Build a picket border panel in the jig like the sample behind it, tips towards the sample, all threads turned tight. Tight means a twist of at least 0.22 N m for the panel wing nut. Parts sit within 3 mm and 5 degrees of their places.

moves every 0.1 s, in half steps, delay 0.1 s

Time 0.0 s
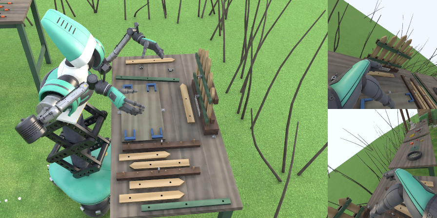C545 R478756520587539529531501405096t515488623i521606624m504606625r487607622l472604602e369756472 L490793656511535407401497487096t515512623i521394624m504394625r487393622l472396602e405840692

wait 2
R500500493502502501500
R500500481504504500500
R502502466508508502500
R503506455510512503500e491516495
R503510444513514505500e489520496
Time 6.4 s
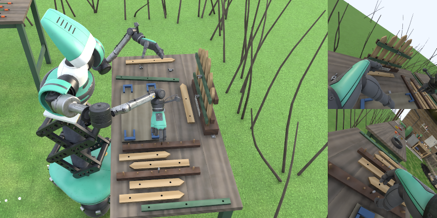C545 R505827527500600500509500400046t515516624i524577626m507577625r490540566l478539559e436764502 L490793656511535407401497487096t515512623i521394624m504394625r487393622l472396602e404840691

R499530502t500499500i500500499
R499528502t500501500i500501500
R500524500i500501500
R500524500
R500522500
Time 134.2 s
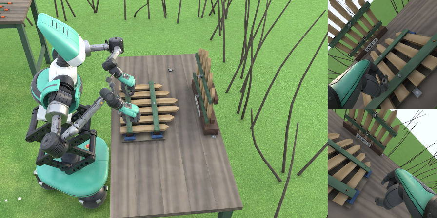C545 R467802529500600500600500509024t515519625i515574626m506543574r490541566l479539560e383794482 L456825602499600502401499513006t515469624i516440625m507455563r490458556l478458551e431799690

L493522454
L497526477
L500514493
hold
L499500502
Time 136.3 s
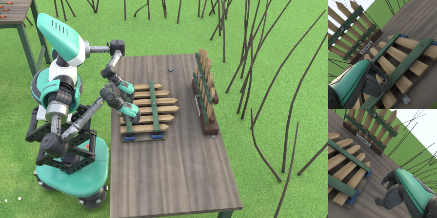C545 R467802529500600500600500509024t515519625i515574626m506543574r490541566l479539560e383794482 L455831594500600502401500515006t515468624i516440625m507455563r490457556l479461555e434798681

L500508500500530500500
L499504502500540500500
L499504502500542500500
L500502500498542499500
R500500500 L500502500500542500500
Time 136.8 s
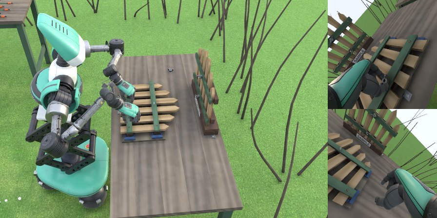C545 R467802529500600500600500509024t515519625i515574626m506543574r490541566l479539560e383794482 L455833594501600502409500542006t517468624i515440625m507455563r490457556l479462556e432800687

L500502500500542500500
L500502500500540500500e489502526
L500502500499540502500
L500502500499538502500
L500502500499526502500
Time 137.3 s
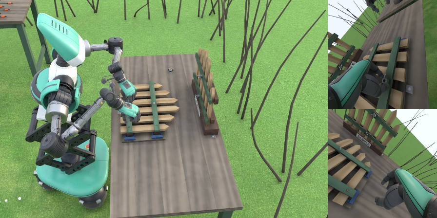C545 R467802529500600500600500509024t515519625i515574626m506543574r490541566l479539560e383794482 L456833594502600501429500571006t517468624i515440625m507455563r490457556l479462556e429801694

hold
L500502500500502500500
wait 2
L501500498t500495499i501505499
L503500495t500501500i500501500
L504500493i500499500
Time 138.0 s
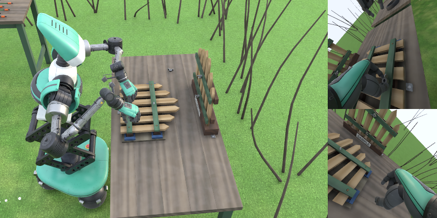C545 R467802529500600500600500509024t515519625i515574626m506543574r490541566l479539560e383794482 L456833593501600501435500576007t517469624i515440625m507455563r490457556l479462556e429802695

L504500493499500502500t500501500i500498500
L504500493t500500499i499497500
L504500493t500500499i499496500
L504500493t500505499i500490500m500501504r500501502l500500501
L508498495499500502500t499511500i500486500r500503504l500499503
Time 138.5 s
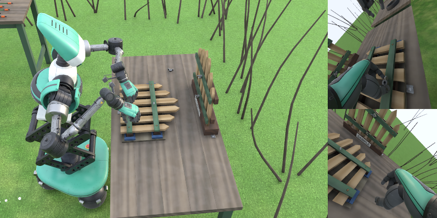C545 R467802529500600500600500509024t515519625i515574626m506543574r490541566l479539560e383794482 L456833592500600500436500576015t516475624i515437626m507455563r490457556l479462556e429802694

L518498501t499512500m500502505r500502506
L529500506m499500506r500501503l500499502
L537500501t500501500m499500506r500500502l500500501
L535500488t500497500m500499505r500500502
L527498474t499494500m500500503
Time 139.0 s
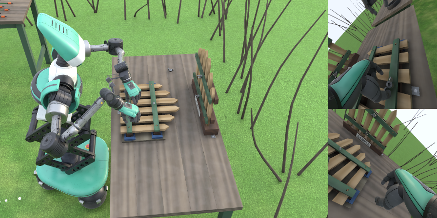C545 R467802529500600500600500509024t515519625i515574626m506543574r490541566l479539560e383794482 L461833592499600500436500577035t516489624i515423626m506457571r490460562l478461559e430802693

L517500464t498493500r500500502
L500500461t498492500r500500502
L485500463t500492500r500500502
L471500474t502493500r500500502
L461500484e503492495
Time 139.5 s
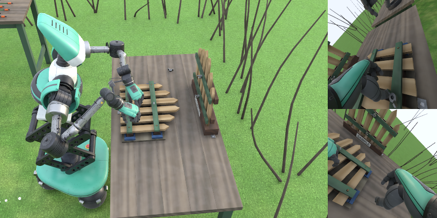C545 R468802529500600500600500509024t515519625i515574626m506543574r490541566l479539560e383794482 L464833584500600500436500576030t512484625i515423626m506457574r490460565l478461559e432802685

L458500500t504497500
L460500516t505500500
L473502530t505502500
L484502539t505505500
L502502540t502507500
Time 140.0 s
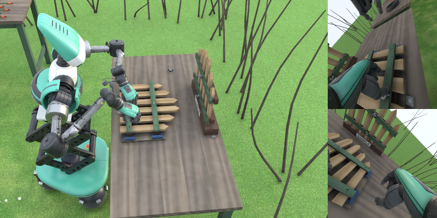C545 R468802529500600500600500509024t515519625i515574626m506543574r490541566l479539560e383794482 L456833585500600500436500577022t516476624i515423626m506457574r490460566l478461559e432801688

L517500538t500508500
L531500526t497507500
L538500514t496506500
L540500496t494504500
L536500482t494501500
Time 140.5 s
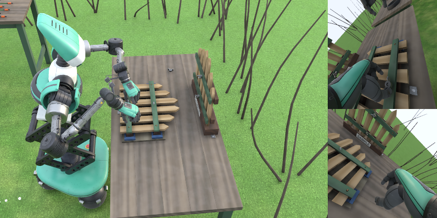C545 R467802529500600500600500509024t515519625i515574626m506543574r490541566l479539560e383794482 L460833592499600500435500576032t520486624i515423626m506457574r490460566l478461559e429802693

L524500468t494497500
L511500462t496495500
L493500461t498493500
L478500466t500492500
L467500478t502492500
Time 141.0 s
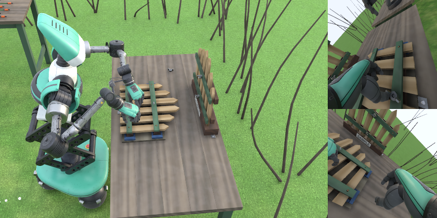C545 R467802529500600500600500509024t515519625i515574626m506543574r490541566l479539560e383794482 L465833585500600500436500576035t511489624i515423626m506457574r490460566l478461559e432802686

L459500490t505493501
L459500506t507496501e496496514
L463502520t508499501
L475502534t508503501
L487502541t506508501
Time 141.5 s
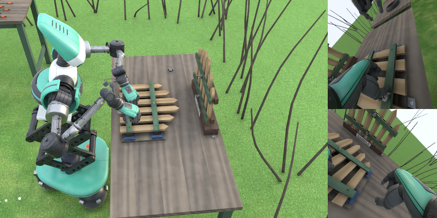C545 R468802529500600500600500509024t515519625i515574626m506543574r490541566l479539560e383794482 L457833584500600500436500577020t513475624i515423626m506457574r490460566l478461559e432802687

L508502542t503509501
L522502534t499509500
L536502521t497508500
L540500507t495505499
L538500490t494503500
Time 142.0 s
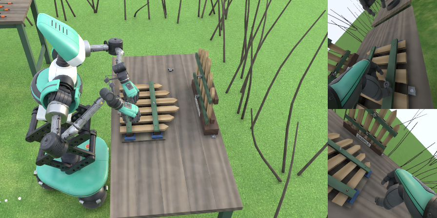C545 R467802529500600500600500509024t515519625i515574626m506543574r490541566l479539560e383794482 L459833592500600500436500576030t521485625i515423626m506457574r490460566l478461559e429803693

L530500476t493499499
L517500464t494496500
L503500460t495493500
L486498464t498492500
L473500470t501491500
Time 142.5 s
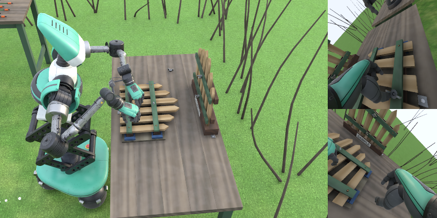C545 R467802529500600500600500509024t515519625i515574626m506543574r490541566l479539560e383794482 L465833586499600500436500576036t512490624i515423626m506457574r490460566l478461559e432803687

L464500483t503492500e504492493
L458500496t506494500
L461500514t507497500
L468500527t508501500
L482502538t507505501
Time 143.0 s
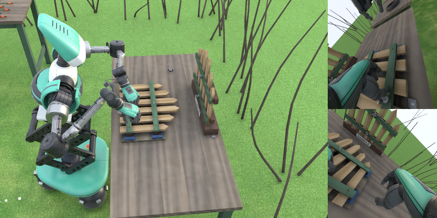C545 R468802529500600500600500509024t515519625i515574626m506543574r490541566l479539560e383794482 L458833583500600500436500577022t511476623i515423626m506457574r490460566l478461559e432802686

L496502542t504510501
L514502539t501511501
L528502531t498510501
L539502516t496507501
L541502501t494504500
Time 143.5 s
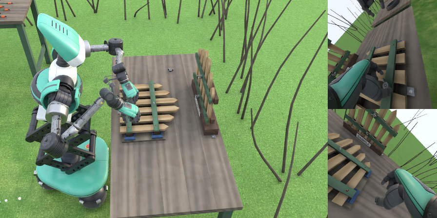C545 R467802529500600500600500509024t515519625i515574626m506543574r490541566l479539560e383794482 L458833591500600500436500576030t521484624i515423626m506457574r490460566l478461559e430803693

L535500484t493500500
L526500471t493497500
L510500464t495494500
L495500462t497492500
L478500466t500492500
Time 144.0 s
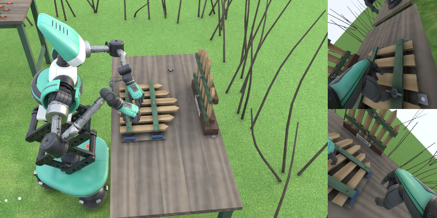C545 R467802529500600500600500509024t515519625i515574626m506543574r490541566l479539560e383794482 L465834587499600500436500576036t513491625i515423626m506457574r490460566l478461559e432803688

L469500474t502492499
L461500488t505492499e501494498
L459500503t507495500
L463500520t508499501
L472502532t509503501
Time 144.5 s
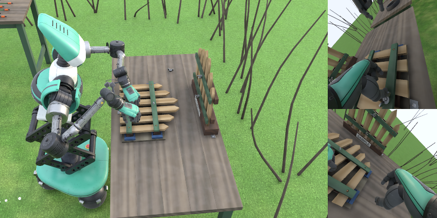C545 R468802529500600500600500509024t515519625i515574626m506543574r490541566l479539560e383794482 L459834583500600500436500577023t509477623i515423626m506457574r490460566l478461559e432802685

L486504538t508508502
L503502541t504511501
L522502534t500510501
L532500524t497509500
L533500511t495506500
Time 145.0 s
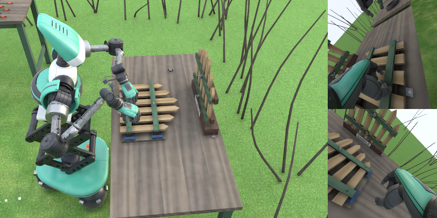C545 R467802529500600500600500509024t515519625i515574626m506543574r490541566l479539560e383794482 L457834591500600500436500576028t522482624i515423626m506457574r490460566l478461559e430803693

L530502501t493503500
L524500498t492500500
L520500498t491496500
Lt489492500
Lt488490500
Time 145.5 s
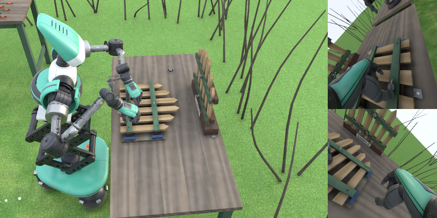C545 R467802529500600500600500509024t515519625i515574626m506543574r490541566l479539560e383794482 L463834591499600500435499576039t522493624i515423626m506457574r490460566l478461559e430803692

L508500502501500498500t487487499
Lt487485499
Lt488484498
Lt489483498
Lt489481498
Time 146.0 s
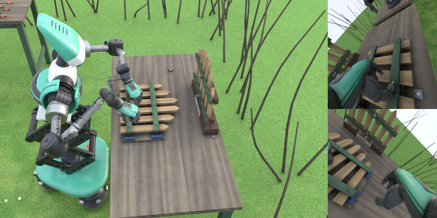C545 R467802529500600500600500509024t515519625i515574626m506543574r490541566l479539560e383794482 L462834591499600500435499576038t517492625i515423626m506457574r490460566l478461559e430803691

Lt489480497
L511500502t489479497
Lt489478496
Lt489477496
L507496504t496494499i500505500
L495486509t498499500
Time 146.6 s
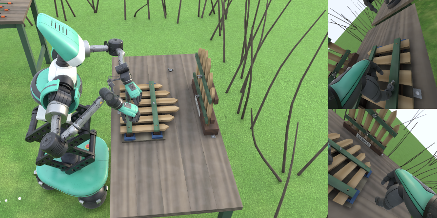C545 R467802529500600500600500509024t515519625i515574626m506543574r490541566l479539560e383794482 L462834591499600501435499576035t516490625i515423626m506457574r490460566l478461559e430803691

L494464515500498500500t499500500i500506500
L500436523500494500500t500495500i500502500e497464512
L514432539500484500500t501489499i501507498m500500498r500500498l501499499
L530456562500472500500t501483498i501512497m500500497r500500497l501499497
L544486579502462501500t500498500i499500500m500500501r500500501l500500501
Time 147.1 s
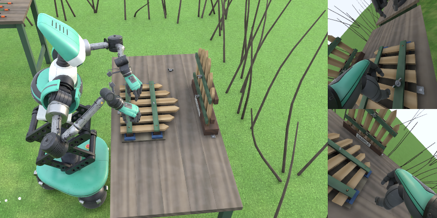C545 R467802529500600500600500509024t515519625i515574626m506543574r490541566l479539560e383794482 L463823597500600500429500571023t515482624i516432625m506457573r490460565l479461558e430797694

L552500589502458501500t500498501r500500502
L550502588500458500500t500500501i500498501m500500502r500500501l500500502
L548504587500458500500t500499500i500498500r499500500
L547502586500460500500t500499500i500499500e477494535
L549502585501460498500e479492532
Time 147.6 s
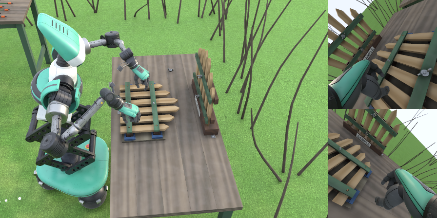C545 R467802529500600500600500509024t515519625i515574626m506543574r490541566l479539560e383794482 L476823618499600500409499542019t515477624i516431625m506457574r490460566l479461559e424797705

L549502585501460498500e481492528
L551504586500458500500r501500500
L550502588502458501500
L549502585502458501500
L547502586501460498500
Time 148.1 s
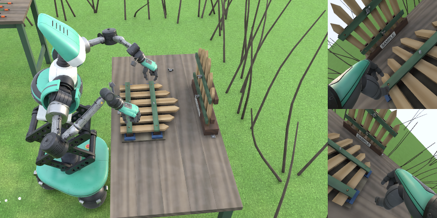C545 R467802529500600500600500509024t515519625i515574626m506543574r490541566l479539560e383794482 L488823640499600500400499508019t515477625i515430625m506457574r490460566l479461559e419796712

L548504584501460498500
L548504587501460498500
L549504585500458500500e499492502
L549502585500458500500e501490498
L548502584502458501500e503490495
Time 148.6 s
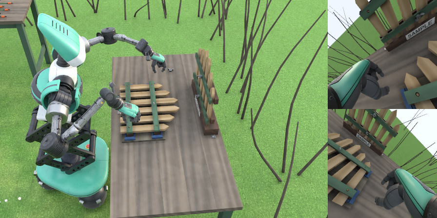C545 R467802529500600500600500509024t515519625i515574626m506543574r490541566l479539560e383794482 L501825661499600500404499472019t515477625i515430625m506457574r491460566l479461559e417796714

L548502584503460499500
L549504585501460498500
L549504585501460498500
L548504584500458500500
L544514579501462498500
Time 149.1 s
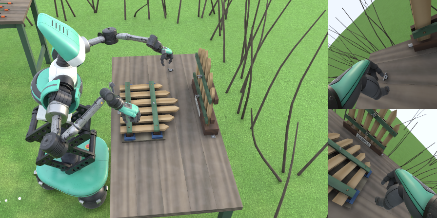C545 R467802529500600500600500509024t515519625i515574626m506543574r490541566l479539560e383794482 L513825682499600500419499441019t515477625i515430625m506457574r491460566l479461559e420794711

L537532564501468498500
L526548543503478499500
L513554522
L504544505
L500524500
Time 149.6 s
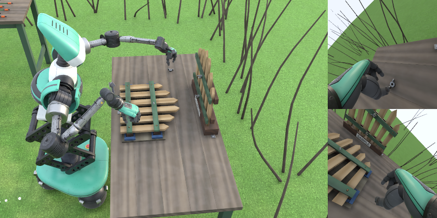C545 R468802529500600500600500509024t515519625i515574626m506543574r490541566l479539560e383794482 L520835694499600501433500426019t515477625i515430625m506457574r491460566l479461559e423796706

L498506499
hold
hold
hold
L500518500498500499500e498502503
L499538502e497510505
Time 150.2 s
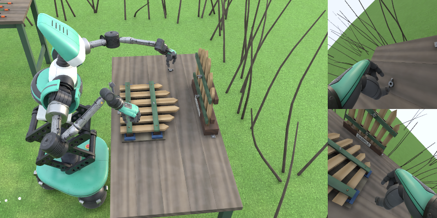C545 R467802529500600500600500509024t515519625i515574626m506543574r490541566l479539560e383794482 L520837694499600501433500426019t515477625i515430625m506457574r491460566l479461559e423798706

L499550502e495516504
L500546500498500499500
L500536500
L498526499
L498514499
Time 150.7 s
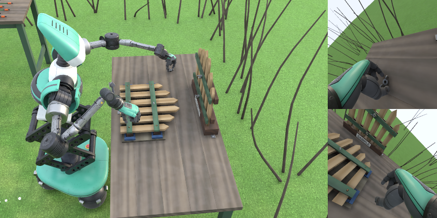C545 R467802529500600500600500509024t515519625i515574626m506543574r490541566l479539560e383794482 L520847694500600499433499426019t515477625i515430625m506457574r491460566l479461559e422801707

hold
L500500500
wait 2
Lt500495500i500504500
hold
Lt500494500
Lt500495500i500504500
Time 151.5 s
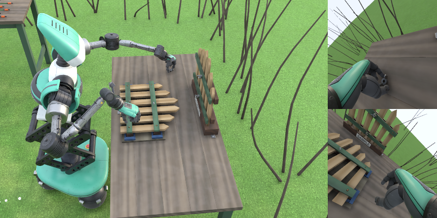C545 R467802529500600500600500509024t515519625i515574626m506543574r490541566l479539560e383794482 L520849694500600499433499426013t515473625i515433625m506457574r491460566l479461559e422802707

Lt500495500i500504500
Lt500495500i500504500
Lt500495499i500504500
Li500504500
Lt500496499i500503499
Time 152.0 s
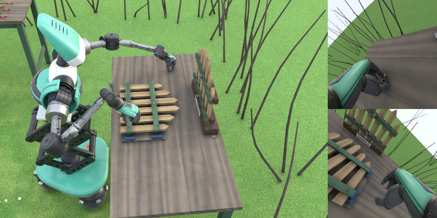C545 R467802529500600500600500509024t515519625i515574626m506543574r490541566l479539560e383794482 L520849694500600499433499426006t515468625i515437626m506457574r491460566l479461559e422802707

Lt501492498i501507498m500500498r500500498l500500498
Lt501488496i502511496m500500497r500500497
Lm500500497l501500497
L500488500i502511497m500500497r500500497
L500468500t501489497i501511497m500500497r500500497l501499498
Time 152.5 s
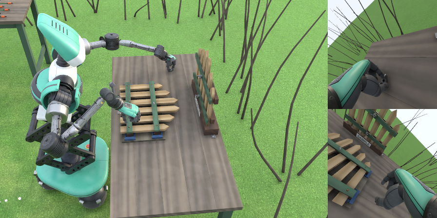C545 R467802529500600500600500509024t515519625i515574626m506543574r490541566l479539560e383794482 L520849694500600499433500426005t515467624i516438625m506457571r491460563l479461557e422802707

L500440500m500500497l500500498
L498414499m500500497r499500497l500500498
L495404485499504502500
L487408460500512500500m500500497r500499497l500499498e503462499
L480434428500520500500e503472499
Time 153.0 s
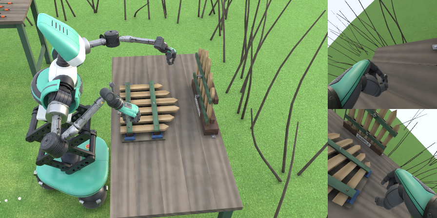C545 R467802529500600500600500509024t515519625i515574626m506543574r490541566l479539560e383794482 L519831693500600499432499427005t515467624i515438625m506457567r490460559l479460554e423797707

L473464405500528500500m500500497r500499498l500499498e504488498
L470490389500532500500e503502495
L470498387500534500500e505504491
L468500386500532500500m500499499r500499499l500499499e508504486
L467500387499532502500e514504480
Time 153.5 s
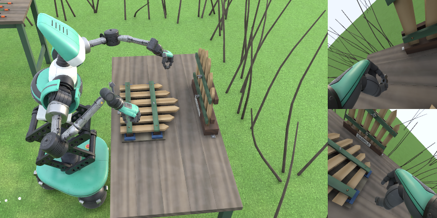C545 R467802529500600500600500509024t515519625i515574626m506543574r490541566l479539560e383794482 L512825668500600500416500446005t515467624i515438625m507457564r490459557l478459552e423794706

L468498386499534502500e514502476
L470500387499534502500m500499499r499499499e516502473
L470496387498534499500e516500470
L469500388498532499500e519502465
L468498386498532499500e520500458
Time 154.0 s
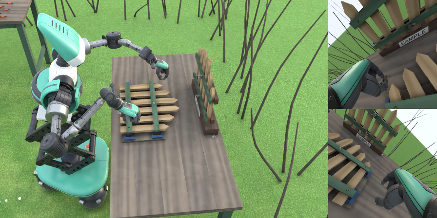C545 R467802529500600500600500509024t515519625i515574626m506543574r490541566l479539560e383794482 L504825640500600499404500473006t515467624i515438625m507455562r490458556l478458551e427794700

L468500386499532502500
L468498386500534500500
L470498387500534500500
L470500394498532499500
L473500405497528501500e514496453
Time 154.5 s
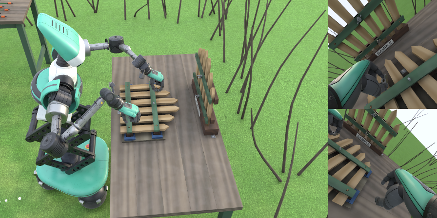C545 R467802529500600500600500509024t515519625i515574626m506543574r490541566l479539560e383794482 L496825611499600500400499501006t515467624i515438625m507455562r490457556l478458551e432795688

L478510427498522499500
L487522451500514500500
L494526475500508500500
L498514492
hold
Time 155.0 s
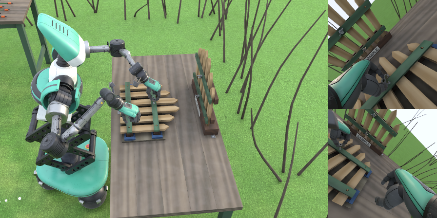C545 R467802529500600500600500509024t515519625i515574626m506543574r490541566l479539560e383794482 L493829597499600499401499515006t515467624i515438625m507455562r490457556l478458551e434796679

hold
hold
Ll501500502
hold
hold
Ll501501501
hold
Ll501501501
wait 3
L497506498500500496500l500501501
L496512495501500491500
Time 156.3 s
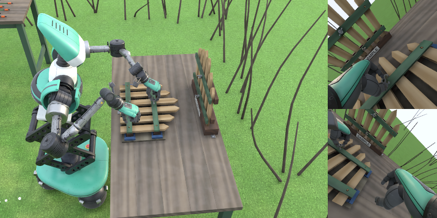C545 R467802529500600500600500509024t515519625i515574626m506543574r490541566l479539560e383794482 L493829597499600499401499515006t515467624i515438625m507455562r490457556l479459553e434796679

L495516497
L498514499499502497500l501501501
L500512500500516500500
L501510503500530500500l501501501
L501506503500540500500
